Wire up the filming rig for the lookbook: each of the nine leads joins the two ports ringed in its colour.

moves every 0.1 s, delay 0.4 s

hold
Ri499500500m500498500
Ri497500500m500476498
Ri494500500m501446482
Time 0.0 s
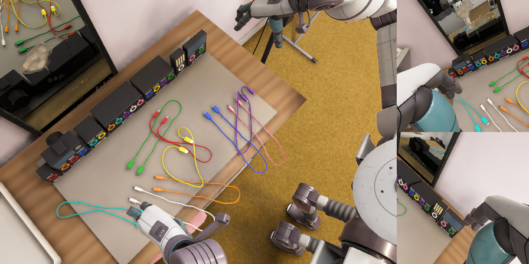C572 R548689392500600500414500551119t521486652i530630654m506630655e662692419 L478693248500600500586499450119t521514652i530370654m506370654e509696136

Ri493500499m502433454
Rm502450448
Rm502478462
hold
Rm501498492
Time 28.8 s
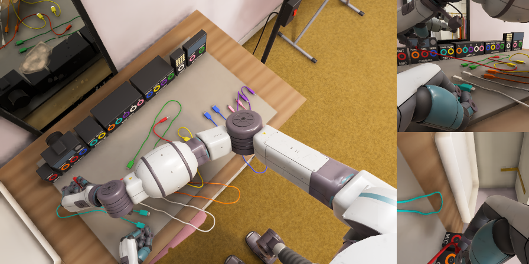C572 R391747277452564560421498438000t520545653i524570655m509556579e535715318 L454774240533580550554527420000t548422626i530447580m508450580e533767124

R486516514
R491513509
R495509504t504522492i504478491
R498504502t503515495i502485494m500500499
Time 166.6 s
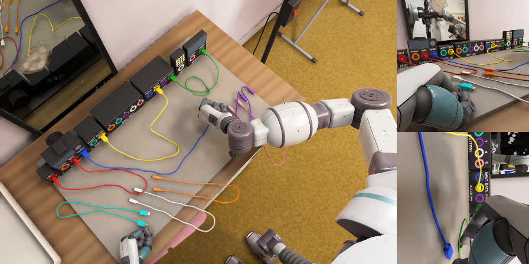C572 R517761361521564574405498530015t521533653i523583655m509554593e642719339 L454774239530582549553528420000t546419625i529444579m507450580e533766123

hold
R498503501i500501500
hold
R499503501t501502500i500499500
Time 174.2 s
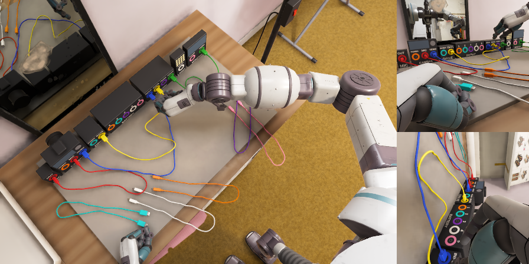C572 R471742361446559560424496435014t522534653i523583655m509554589e632709348 L454774239530582549553529420000t546420625i529444579m508450580e533766123

R558500505502520501500e543506477
R558502506499520499500 Lt497500501
R558505507496520498500 Lm500501503
R554512508493519498500
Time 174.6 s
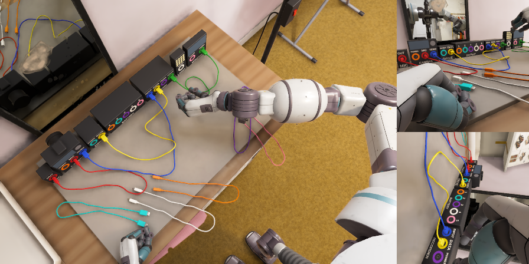C572 R496737363461551577410497456014t521534653i523582655m509554592e652713339 L454774239530582549553529420000t546419625i529444579m508450580e533766123

R550522507491518498500
R543526506491516498500
R535526506491513498500
R525521505493509498500
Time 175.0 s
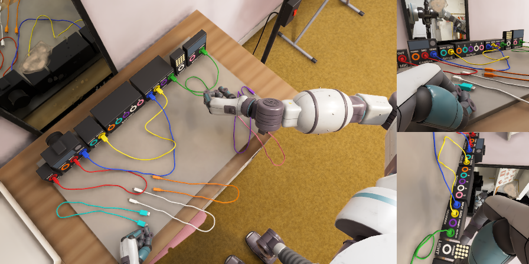C572 R522739365484556581402496483014t521534653i523582655m509554593e669709332 L454774239530582549553529420000t546419625i529444579m508450580e533766123

R516515503496506499500
R508509501498503499500 Lt497501501
hold
hold
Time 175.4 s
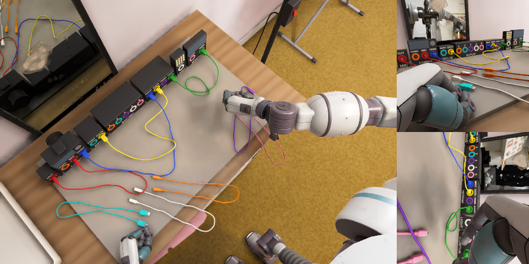C572 R538749367499566575400497502014t521534653i523582655m509554593e678703328 L454774239530582549553528420000t546419626i529444579m508450580e533766123

R497506504498501500500t500501500i500498500 Lm500501502
R497511506497502500500t500504500i500495500
R497516509497502500500t500505500i500494500
R497518509497502500500t500505500i500495500
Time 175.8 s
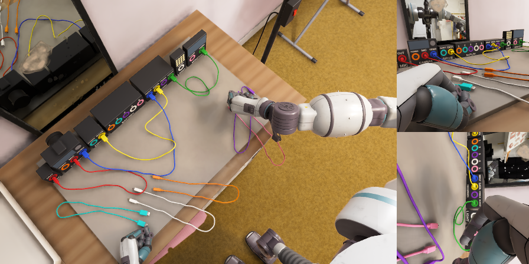C572 R541751367502567574400498505014t521534653i523582655m509554593e679702328 L454774239530582549553528420000t546419625i529444579m508450580e533766123

R498517507497502500500t500501500
R498515503t500507498i501491497m500500499 Lm500500502
R498514501t500501500i500499500m499500500
R499511500t500501500i500501500
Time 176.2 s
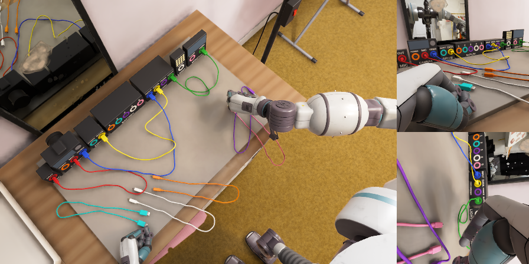C572 R541757370504570571400497508007t521538653i523577655m509554593e677706327 L454774239530582549553528420000t546420625i529444579m508450580e533766123

R499507500m500500501
hold
hold
hold
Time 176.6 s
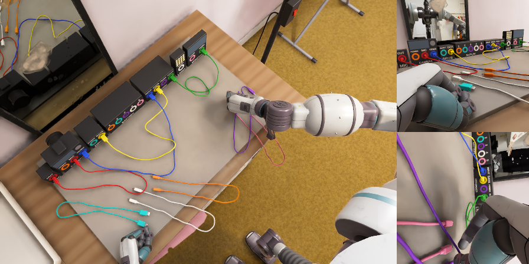C572 R540762371504571570400497509002t521541653i524574655m508554592e677709326 L454774239530582549553528420000t546420625i529444579m508450580e533766123

Rt501503500i500497500
Rt501504500i500496500
Ri500496500
Rt501504500i500495500
Rt502503500i501495500
Rt502504500i501495500
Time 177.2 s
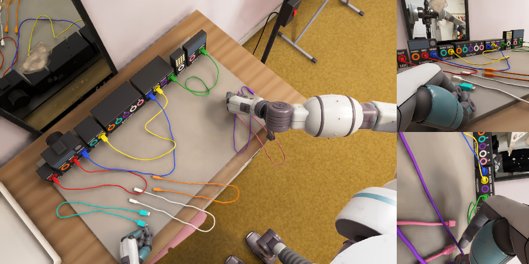C572 R541763371504571570400497509001t520543653i524573655m509554593e677710325 L454774239530582549553529420000t546419625i529444579m508450580e533766123

Ri501495500
Rt501504500i500495499
Rt502505500i501494499
Ri501494498
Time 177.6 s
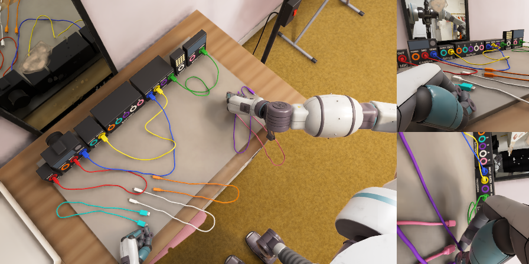C572 R541763371504571570400497509000t520546653i525568655m509554593e677710325 L454774239530582549553529420000t546419625i529444579m508450580e533766123

Rt502504499i501495499m500500499
Rt502508497i502489497m500500497
Rt502512496i502485495m500499496
Rm500500496
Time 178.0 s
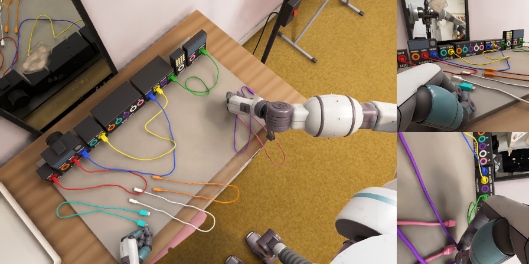C572 R541763371504571570400497509000t520547654i525567656m509554593e677710325 L454774239530582549553529420000t546419625i529444579m508450580e533766123

Rt502513496m500500496 Lm500501503
Rm500500496
Rm500500496
Rm500500496
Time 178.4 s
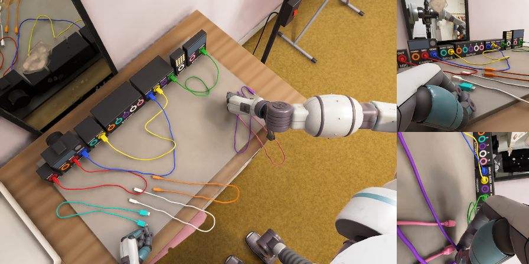C572 R541763371504571570400497509000t520548653i525565655m509554589e677710325 L454774239530582549553529420000t546419625i529444579m508450580e533766123

R498498501m500500496
R498492501500499500500m500500496
R496485500500497500500t502511496i502489496
R495480499500496500500t501507498i501493498m500501497
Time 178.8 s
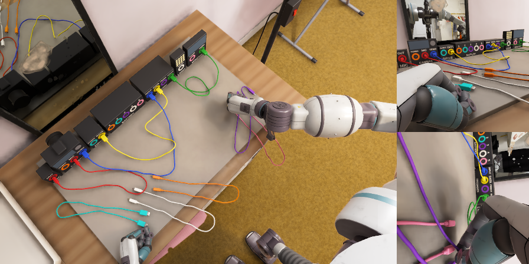C572 R540763371504571570400497509000t520548653i525565655m509554584e677710325 L454774239530582549553528420000t546419625i529444579m508450580e533766123

R491478498500493500500t501506498i501494498m500502499 Lm500500502
R487478496500489500500m500501500
R486481495500488500500t501508498i501493498m500500502
R488486496499490500500t501510498i501493498
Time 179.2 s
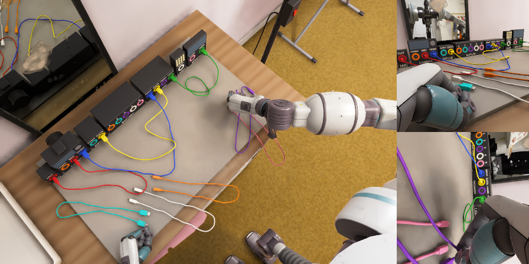C572 R540757371502571570400497505000t521547653i525565655m509554580e677705328 L454774239530582549553528420000t546420625i529444579m508450580e533766123

R492492498499494500500t501509498
Rt501509497i501492497
Rt501508498i501492498
hold
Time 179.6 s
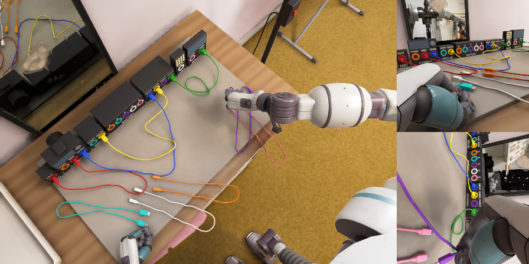C572 R534749369491571570401497490000t520547653i525564655m509555581e678697332 L454774239530582549553529420000t546419625i529444579m508450580e533766123

hold
hold
R498501500 Li499500500
R496501496500497499500
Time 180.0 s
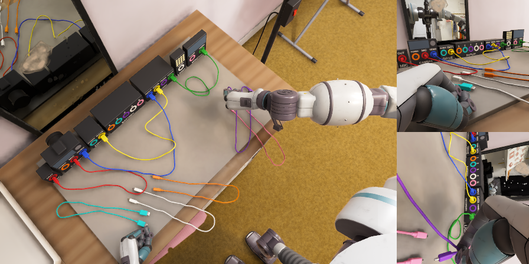C572 R534748369489571569401497488000t520548653i525566655m509555581e678696332 L454774239530582549553529420000t546419625i529444579m508450580e533766123

R494501492500492499500
R491501486500487500500
R488501480500482500500
R484501473500476500500
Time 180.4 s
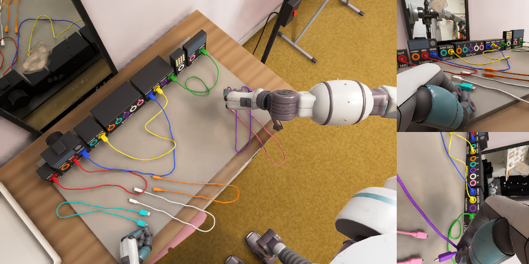C572 R533748368488571569401498486000t520549653i525566655m509555581e678696332 L454774239530582549553529420000t546419625i528444579m508450580e533766123

R482501470499472500500t502508498i502489497m500500499
R483501472499473500500t502510497i502488496
R484500476499476500500t502511497i502487496m500501498 Li501500500
R485501477499478500500t502514496i502486495 Lt496500501
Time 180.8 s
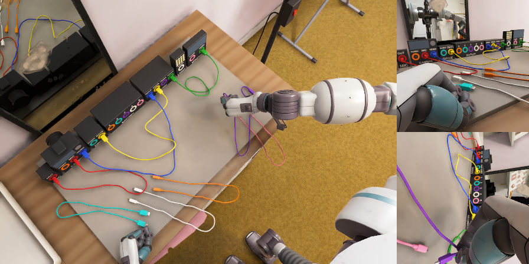C572 R528748359471571565408498461000t520549653i525566655m509555581e678690335 L454774239530582549553529420000t546419625i528444579m508450580e533766123

R485501477499478500500t502515496i503485495
R486502477499478499500
R487503474499476499500t502514495
R489505467499472500500 Lm499501503
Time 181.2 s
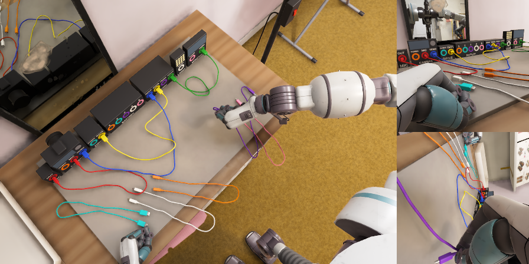C572 R521748347450571550428498431000t521548654i525565655m509556579e675684339 L454774239530582549553528420000t546419625i529444579m508450580e533766123

R491506462499470500500i501484494
R493507459499469500500m500500499
R495509460499470499500
R497510465499473499500
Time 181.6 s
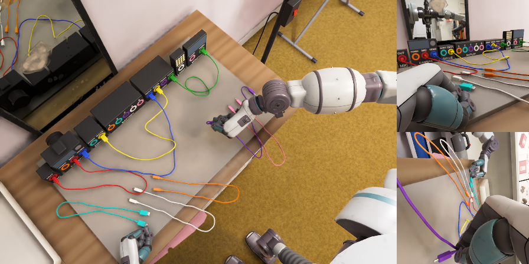C572 R516749334436571529457498410000t522549654i527565655m509556579e669688342 L454774239530582549553528420000t546419625i529444579m508450580e533766123

R499511472499478499500 Lm500500503
R502512480499483499500e484512502
R505513487500486499500
R506514490500488499500t501512496i502487495
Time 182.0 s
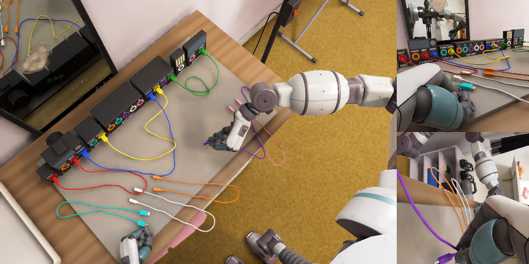C572 R514752317429571499498497400000t521549653i525565655m509556578e659699343 L454774239529582549553528420000t546419625i529444579m507450580e533766123

R506515492500489499500t501508498i501490497
R506513494500491499500t501507498i501491497m500500501 Lt497501501
R505510496500494500500m500499502
Rm500499503 Lm500501502
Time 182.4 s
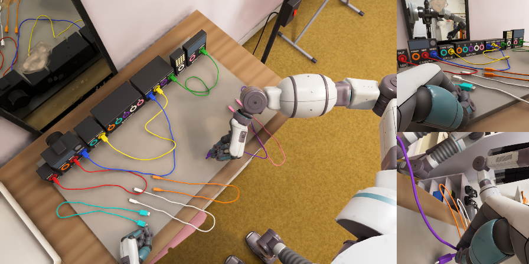C572 R516757309431571483520497402000t521549653i525565655m509556578e654703343 L454774239529582549553528420000t546419625i529444579m507450580e533766123

R500502500500499499500
hold
hold
R498501500
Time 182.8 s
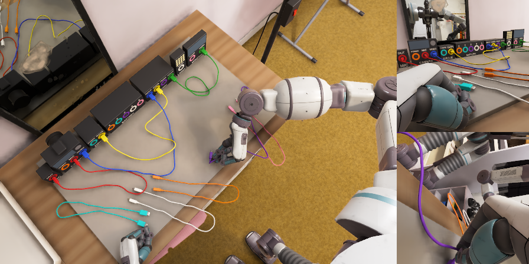C572 R519761307433570477529497404000t521549654i525565655m509555580e653705343 L454774239529582549553528420000t546419625i529444579m507450580e533766123

Rt501505499i501493498m500500501
Rt501498500i500502500m500499505
Rt501489500i499513500m500499509 Li500501500
Rt501487500i498516500m500499509
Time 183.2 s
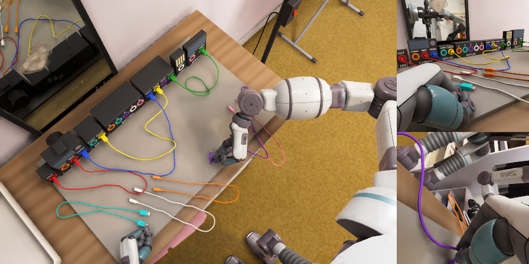C572 R519761307433571477530497405000t521549654i525565655m509555581e653705343 L454774239530582549553528420000t546419625i529444579m507450580e533766123

Rt502488499i498517498m500501507
Rt501494499i499509499 Li500501501
Rt500498500i500503500
Ri500499500
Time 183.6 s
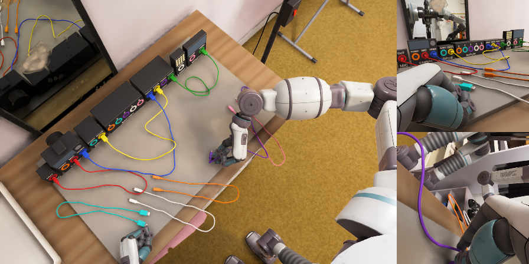C572 R519761307433571477530497405003t521540654i524574656m509554589e653705343 L454774239530582549553528420000t546419625i529444579m507450580e533766123

R499497501
R499491502500501500500i500499500
R500484505500503500500
R502479510500507500500 Lm501501503
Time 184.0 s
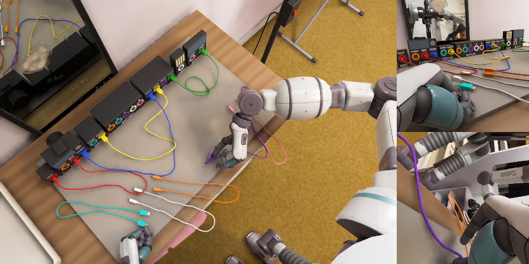C572 R519761307433571477530497405014t522534653i523582655m509555593e653705343 L454774239530582549553528420000t546419625i529445579m507450580e533766123

R505475519499513501500
R509473529499520502500e535464497
R513477537500525502500
R514485542500529502500
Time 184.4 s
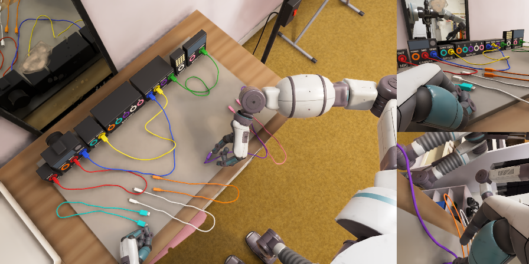C572 R520754309432571481524497403013t521534654i523582655m509555593e656701343 L454774239530582549553528420000t546420625i529445579m508450580e533766123

R514493544500530503500 Lm500500502
R513498544501530503500
R513505544502530503500
R512513544502530502500
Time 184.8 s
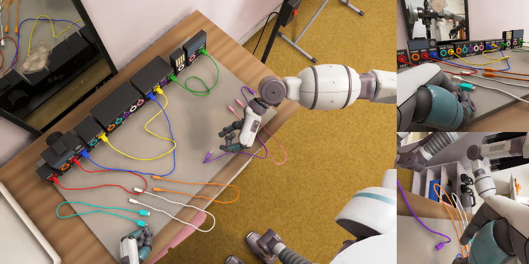C572 R525745325428570505489497401013t521534654i523582655m509555593e672685340 L454774239530582549553529420000t546420625i529445579m508451580e533766123

R510517537501526502500
R507517526501519502500
R504517519502514501500 Lm499500503
R503516516501511500500
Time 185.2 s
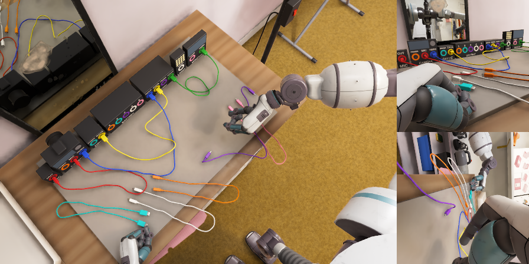C572 R531746345436567537448497415013t521534654i523582655m509555593e682671336 L454774239530582549553529420000t546419625i529445579m508450580e533766123

R503514513501509500500
R502511510501507500500
R500506506
R499503503500501500500
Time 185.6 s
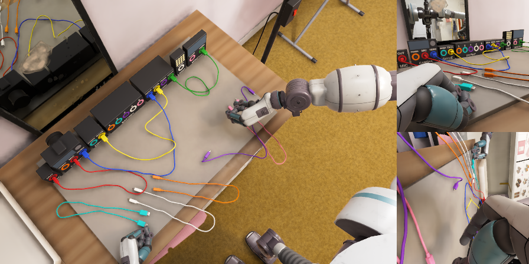C572 R534753355445566552430497429013t521534654i523582655m509555593e683670335 L454774239529582549553529420000t546419625i529445579m508450580e533766123

hold
hold
hold
hold
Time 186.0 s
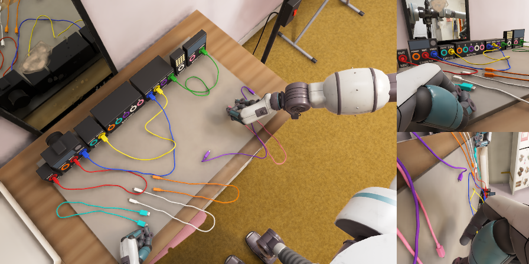C572 R536756358448565556425497434013t521534654i523582655m509555593e683671335 L454774239529582549553528420000t546420625i529445579m507450580e533766123

hold
R499505500t500502500i500499500 Li499500500m500501502
R499510500500501500500t500504499i500498499
R498514500t501508498i501494498m500499497
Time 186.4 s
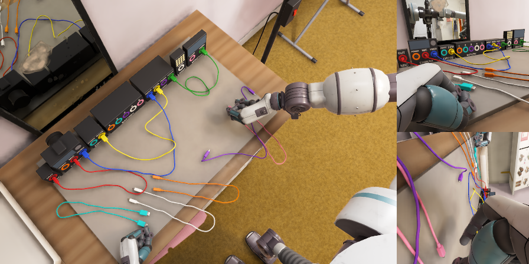C572 R536756358448565556425497434013t521534654i523582655m509555593e683672335 L454774239529582549553528420000t546420625i529445579m507450580e533766123

R499515500500501500500t500501500i500499500m500499500
R498514501t500504499i500497500m500500499
R498513500t500506498i500495499m500500496
R499512500t500497501i500501501m500500501
R499510500 Li501500500m500500502
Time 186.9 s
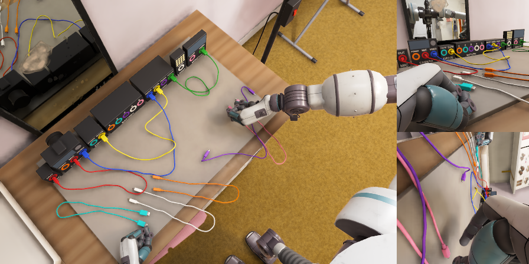C572 R536760358449565556425497434006t522540652i524578653m509554592e683675335 L454774239529582549553528420000t546420625i528444579m508450580e533766123

R499506500m500500503
Lt496500500
Rt500497500i499504500
hold
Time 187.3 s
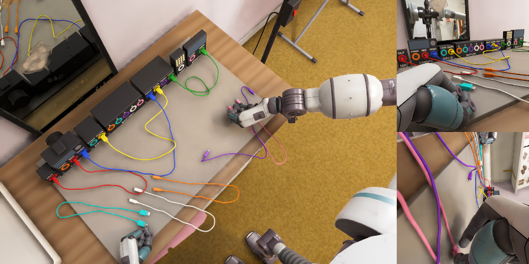C572 R536765358449565556424497435004t522541652i524577654m509554591e682678335 L454774239529582549553528420000t546420625i528444579m508450580e533766123

Rt500502500i500500501
R498502500t500505500i500498501 Lt496500501
hold
Rt501505500i501495500
R498502501t501504500i501494500
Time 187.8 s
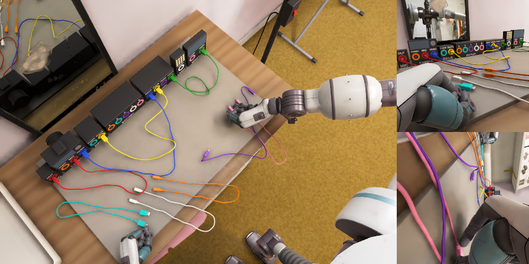C572 R536765358449565557424497435009t521537653i523578654m509554593e682678335 L454774239529582549553529420000t546419625i529444579m508450580e533766123

Rt500504500i501494500
Rt500504500i501493499 Lm500501502
Rt500499500i501493499
Rt501507497i502488496m500500499
